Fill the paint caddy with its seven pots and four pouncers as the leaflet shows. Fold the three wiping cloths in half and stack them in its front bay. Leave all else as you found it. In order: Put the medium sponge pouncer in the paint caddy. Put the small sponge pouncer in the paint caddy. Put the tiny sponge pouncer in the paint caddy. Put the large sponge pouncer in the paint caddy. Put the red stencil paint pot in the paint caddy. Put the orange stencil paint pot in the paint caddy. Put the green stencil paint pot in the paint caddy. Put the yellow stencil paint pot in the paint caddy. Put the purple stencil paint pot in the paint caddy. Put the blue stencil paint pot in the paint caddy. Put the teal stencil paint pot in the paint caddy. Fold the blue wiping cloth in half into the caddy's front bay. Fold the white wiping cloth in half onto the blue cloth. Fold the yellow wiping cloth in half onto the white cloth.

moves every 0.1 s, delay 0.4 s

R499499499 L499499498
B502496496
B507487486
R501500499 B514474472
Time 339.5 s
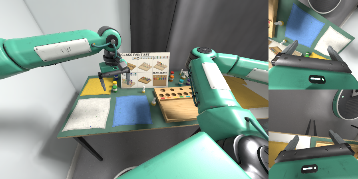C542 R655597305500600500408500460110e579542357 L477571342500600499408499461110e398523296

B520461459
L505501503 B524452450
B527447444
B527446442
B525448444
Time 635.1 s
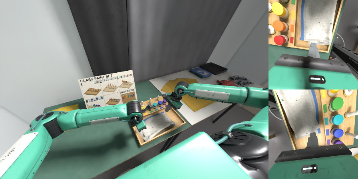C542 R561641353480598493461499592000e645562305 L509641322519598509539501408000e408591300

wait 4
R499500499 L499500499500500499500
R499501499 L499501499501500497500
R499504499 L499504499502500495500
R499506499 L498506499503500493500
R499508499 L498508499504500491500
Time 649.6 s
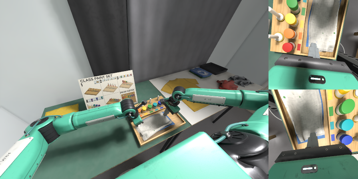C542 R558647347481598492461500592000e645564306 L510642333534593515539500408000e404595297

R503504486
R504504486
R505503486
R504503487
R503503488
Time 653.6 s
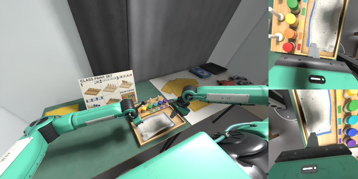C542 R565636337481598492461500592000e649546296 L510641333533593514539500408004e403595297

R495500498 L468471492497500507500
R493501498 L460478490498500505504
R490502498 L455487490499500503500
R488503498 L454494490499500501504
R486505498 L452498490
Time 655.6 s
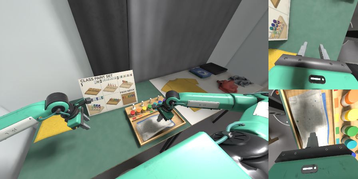C542 R542645335481598492461500592000e640574312 L429622317519598509538500408043e350574250

R501507486
R504505486 L499500499
R505503486 L500499498
R505503487
R504502489
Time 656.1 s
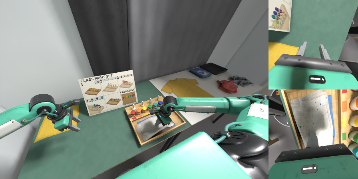C542 R541651330481598492461500592000e640577313 L420622315520598509538500408046e347573242

R503501491
R502501494
R502501496
hold
hold
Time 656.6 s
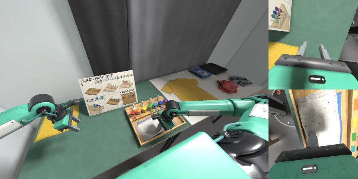C542 R543653324481598492461500592000e641575310 L420622315520598508538500408046e347573242

R500496499
R500493499
R500488499
R499483499500500500510
R496478501500500500506
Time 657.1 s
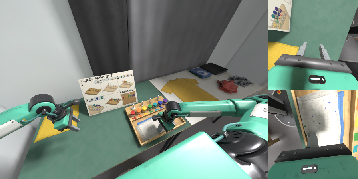C542 R543653323481598492461500592000e642574310 L420622315520598508538500408046e347573242

R493474502500500500509
R490473503
R488474504500500500509
R486474505
R486474505500500500504
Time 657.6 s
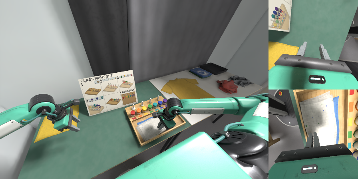C542 R542643324481598492461500592003e642572311 L420622315520598508538500408046e347573242

R486474505
R487476505500500500503
R489479504
R491482503
R494488501
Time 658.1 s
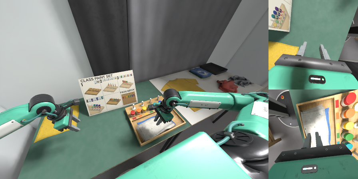C542 R535630327481598492461500592016e637576316 L420622315520598508538500408046e347573242

R496492500
hold
hold
hold
hold
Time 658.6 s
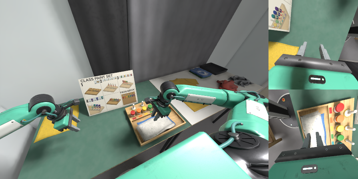C542 R531622328481598492461500592019e633579321 L420622315520598508538500408046e347573242

hold
hold
hold
R501500499 L501500500
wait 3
B500504500
B500517499
B500533498
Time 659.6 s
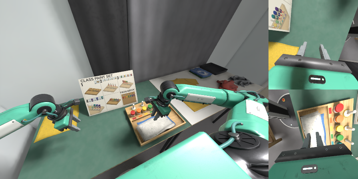C542 R531622329481598492461500592019e633579321 L420622315520598508538500408046e347573242

B500545497
B500546498
B500540499
B500525499
R506501502
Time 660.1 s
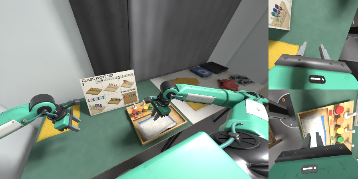C542 R530622328481598492461500592019e628579320 L419622315519598508538500408046e343573240

hold
hold
hold
R496498497500500500500
hold
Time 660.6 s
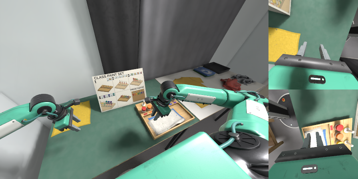C541 R532622329481598492461500592019e635578322 L421622316520598509538500408046e349573244

hold
hold
R497499499 L499499500
R492499499500500500503 L496499501
R483499499 L492500503
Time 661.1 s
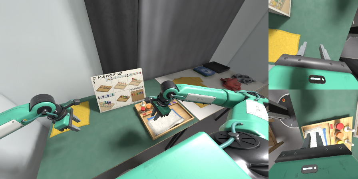C542 R531622329481598492462500592019e634579321 L420622315520598509538500408046e348573242

R475499499500500500504 L489500506
R466499498 L486500508
R460499498500500500503 L483499510
R457499498 L481499511
R455499498501500500503 L480499511
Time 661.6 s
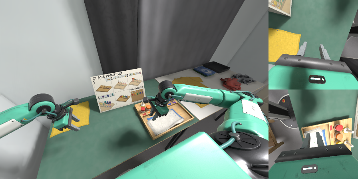C542 R526622329481598492462501592025e626585327 L418622317520598508538500408046e347573242

R455499498 L481499511
R454499498500500500503 L481499511
R454499498 L481499511
R456499499500500501503 L481500511500499501500
R456499498 L481500511
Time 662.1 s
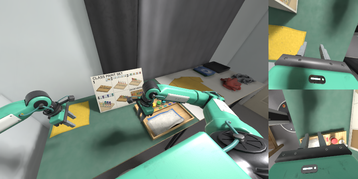C542 R505622328481598492461500592031e600597341 L409622322520598508538500408046e347573240

R456498498501500501503 L482499511
R455499498e454493512 L481499511
R455499499500500500504e458485513 L481500511
R455499500e458488509 L481500511
R455499501 L481500511
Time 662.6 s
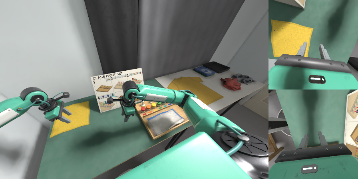C542 R481622328481598492461500592040e574602348 L399623328519598508539500408046e347572241

R457499503 L481501509
R457500504501500500500 L480501509
R457500505 L480502508
R456501506501500499500 L480502508
R457501508501500498500 L480503507
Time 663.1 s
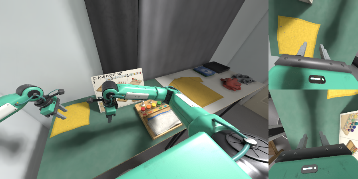C542 R457622328482598492461501592044e551597352 L389623335520598508539500408046e348572242

R459501510502500498500 L480503507
R459502513502500498500 L481503507
R460503515502500498500 L481503506500500501500
R462504519501500498500 L480504505
R464505524501500499500 L480505504
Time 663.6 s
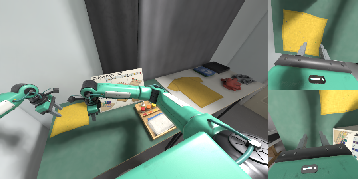C542 R434623331485599493461501592044e529592350 L377625339520598508539500408046e348573243

R468506529 L480505503
R472507532501500500500 L480505503
R477509535 L480505503
R480509536 L481505502
R485508532 L484505502
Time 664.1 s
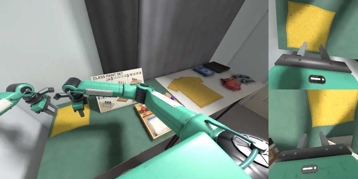C542 R413626341489599495461501592044e510585344 L367628342519598508539500408046e349573245

R489506526 L487504501
R494504519 L492502500
R498502511 L496500500
R500500505
hold
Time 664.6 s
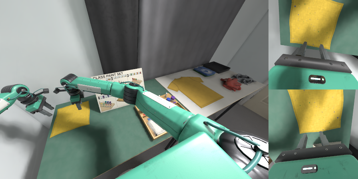C542 R401630358490599495461501592044e497579337 L356631343519598509539500408046e350574246

hold
hold
hold
hold
L501498499499500500500
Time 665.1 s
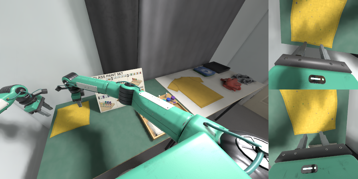C542 R400632363489599495461500592044e495578336 L354632344519598509539501408046e350574246

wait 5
R503498499 L502498499
hold
hold
hold
R502500499 L502500500
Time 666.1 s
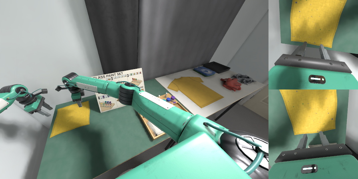C542 R400632363489599495461500592044e495578336 L354632344519598508539500408046e350574246

R502502499 L502502500
R503505499 L502505499
R503508499 L501508499
R503511499 L501511499
R503514499 L501514499
R503518500 L501517499
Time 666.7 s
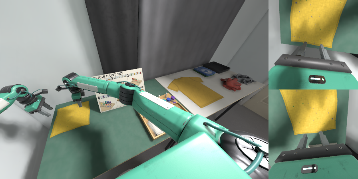C542 R400632363489599495461500592044e496579336 L354632344519598508539500408046e350574246

R503520500 L501519499501500500500
R503521500 L501521499
R503522500e496512491 L501522499
R504521500e496513492 L501521499e505506506
R504521499 L501521499
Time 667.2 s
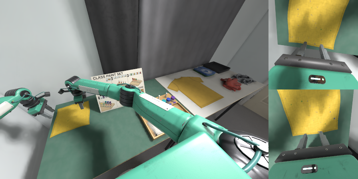C542 R401640363489599495461500592044e496582335 L354640344519598508539500408046e351578247

R503518499 L501517500
R502516499 L502516499
R501512499 L502512499
R502510499 L501509499
R502506499 L501505499
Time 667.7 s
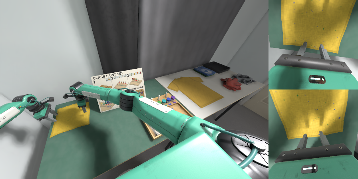C542 R402652363489599495461500592044e495588332 L354652343519598508539500408046e352581247

R502503499 L501503499
hold
hold
hold
hold
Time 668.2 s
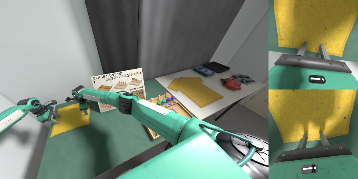C542 R402658363489599495461500592044e493589330 L354657343519598508539500408046e353583248

hold
R502501499
L502502499
R502502499
R502502499500500501493 L502502499500500500491
hold
L501502500
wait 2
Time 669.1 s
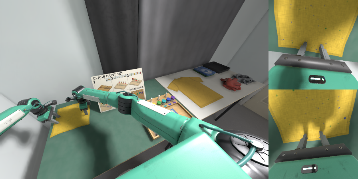C542 R401658363489599495461500592038e493590330 L354657344519598508539500408039e353584249

R501502500501500500494 L501502501501500500495
hold
hold
R501502501500500500497 L501502501500500501496
R501502501500500500496
hold
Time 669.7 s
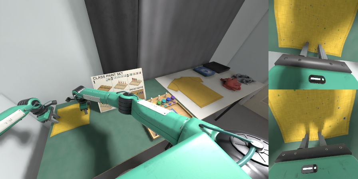C542 R401658363489599495461500592032e493590331 L354657344520598508539500408034e352584249

hold
L501502501501500500500
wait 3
R502502500500500501492
hold
hold
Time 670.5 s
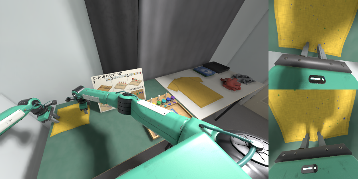C542 R401658364489599495461500592029e492589330 L354657344519598508539500408030e353584249

hold
R501502501501500500494
hold
hold
hold
R501502500500500500494
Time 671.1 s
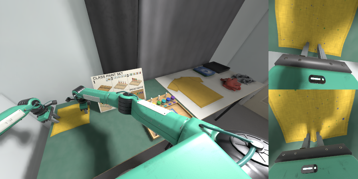C542 R401658364488599495461500592016e493590331 L354657344519598508539500408030e353584249

hold
hold
hold
R502502500500500501496
hold
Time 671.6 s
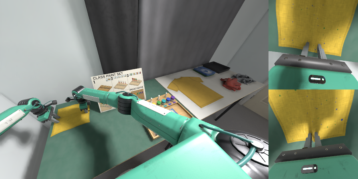C542 R401658364489599495461500592011e492589330 L354657344519598508539500408030e353584249

R502502500500500500503
hold
R502502500500500500495
hold
hold
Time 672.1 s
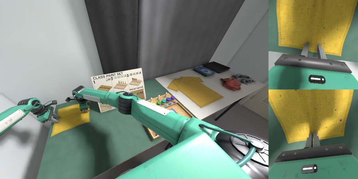C542 R401658364488599495460500592005e493590330 L354657344519598508539500408030e353584249

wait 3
R502499500
R502497500
R502494500
R502491499
R502491499
R502493500
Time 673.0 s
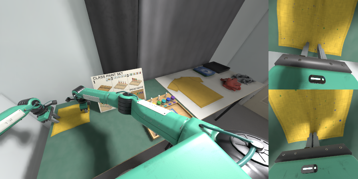C542 R401658364489599495460500592002e493589331 L354657344519598508539500408030e353584249

hold
hold
hold
L501502500501500500492
hold
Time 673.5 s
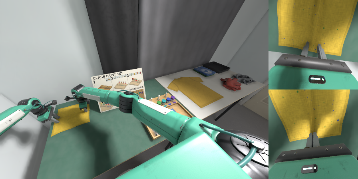C542 R401654364488599495460500592002e494588332 L354657344519598508539500408030e353584249

hold
hold
L501502500500500501494
hold
hold
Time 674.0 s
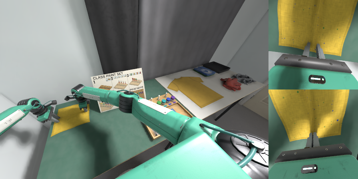C542 R401654364489599495460500592002e494588332 L354657344520598508539500408023e353584248

hold
L501502500501500500493
hold
hold
hold
L501502500500500500496
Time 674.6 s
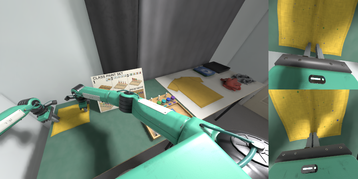C542 R401654364488599495460500592002e494589332 L354657344519598508539500408011e353584249

hold
L501502500500500500503
hold
L501502500500500501495
hold
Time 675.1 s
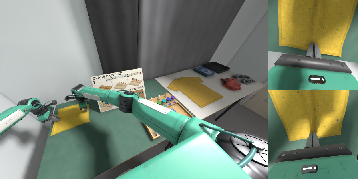C542 R401654364489599495460500592002e494589332 L354657344519598508540500408005e353584249

hold
hold
hold
hold
R502497499 L501498499
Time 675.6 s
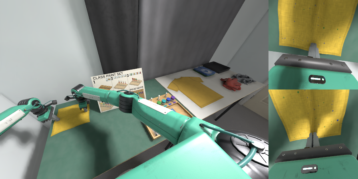C542 R401654363489599495460500592002e494589332 L354657344519598508540500408000e353584249

R502496499 L501495499500500500515
R502494499 L501491499
R502493499 L502487499501500500534
R502492498 L502488499
R501493498 L501491499500500500513
R501494499 L501494500
R502495499 L501495500
hold
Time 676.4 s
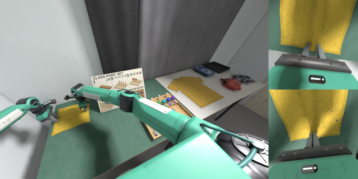C542 R402652363489599495460500592002e495588332 L354654343519598509540501408036e352582247

hold
hold
hold
hold
hold
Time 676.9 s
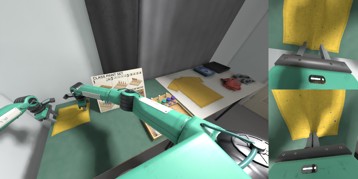C542 R402650363489599495460500592002e496587333 L354652343519598509540500408048e352581247

hold
L502500499
L502501499
L502503500
L502505500
L503507500
L503508500
L502508500
L502506500
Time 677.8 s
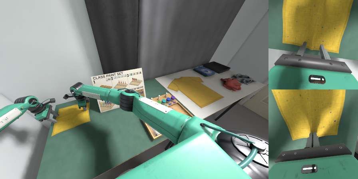C542 R402650363489599495460500592002e496587333 L354653344519598509540500408048e352582248

L502503500500501500500
L502502499
hold
hold
hold
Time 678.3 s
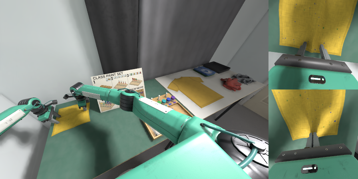C542 R402650363489599495460500592002e496587333 L355657344519598508539500408048e353584249

L502502500500500500490
L502502500500500500490
hold
hold
L502502499500500500494
hold
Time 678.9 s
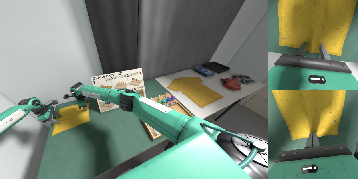C542 R401651363489599495460500592002e495587333 L355657344519598508539500408039e353584249

hold
hold
L501503499500500500492
hold
hold
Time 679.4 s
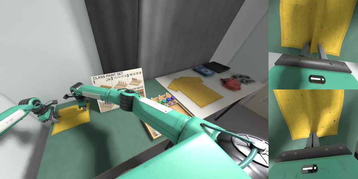C542 R401651363489599495460500592002e495587333 L355657344519598508539500408034e353584249

R501499500
L502503499500500501492
hold
L502503499500500500500
hold
L501503499500500500493
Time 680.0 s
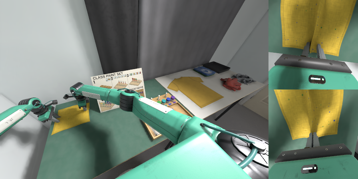C542 R401650363489599495460500592002e495587333 L355657344519598508539500408020e353584249

hold
L501502500
hold
L501502500500500500495
hold
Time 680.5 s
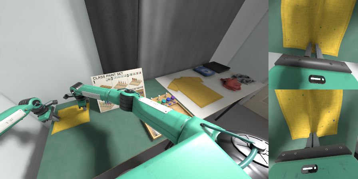C542 R401650363489599495460500592002e495587333 L355657344519598508539500408013e353584249

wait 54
L502499499
L502496499
R502498499 L502491499500500500495
L501486499
R502496499 L501483499
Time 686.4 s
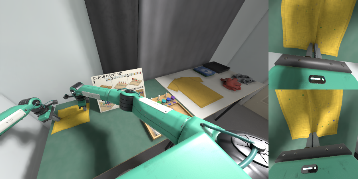C542 R401650363489599495460500592002e495587333 L355657344519598508539500408006e353584249

R502495499 L501483499
R502492499 L501482499
R502490499 L501482499
R502489499 L502483500
R502488499 L502486499
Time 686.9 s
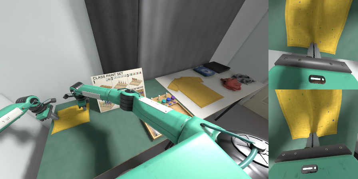C542 R401650363489599495460500592002e495587333 L355651344519598508539500408002e352581248

R502482499 L501482499
R503475499500501500500 L501475499
R503468498 L501467498
R504464498 L502464497
R505463496 L503462496
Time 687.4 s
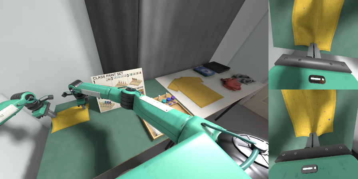C542 R402644363489599495460500592002e497584335 L355643344519598508539500408002e351578247

R506463494 L505464493
R510467488e508494507 L510467488
R516471484 L515473483
R525481482 L524481482
R531489483 L531489483
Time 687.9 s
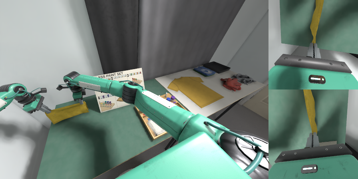C542 R403626362489599495461500592002e500577339 L356626342519598508539500408002e349571245

R535496484 L535495485
R536498486 L536498487e499499496
R537500488 L536499488e499497497
R537500490 L536499489
R537500491 L537499491
